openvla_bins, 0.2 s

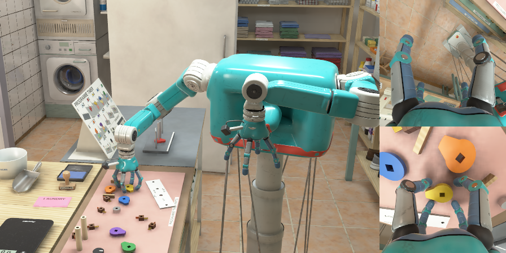R -239 231 1859, -1 94 35, 26 -33 91, 57, tips 0 -35 123, 35 0 123, 0 35 123, -35 0 123. L 175 96 1360, 0 93 36, -94 -13 33, 126, tips 0 73 123, 73 0 123, 0 -73 123, -73 0 123. Base. Camera 902, 0 -93 -35

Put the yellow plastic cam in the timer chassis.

128 130 129 128 128 128 105 128 132 128 125 128 128 128 125 128 131 128 128 128 128 128 128 128 128 255 128 128 128 128 128 128 128 128 128 128 128 128 128 128 128
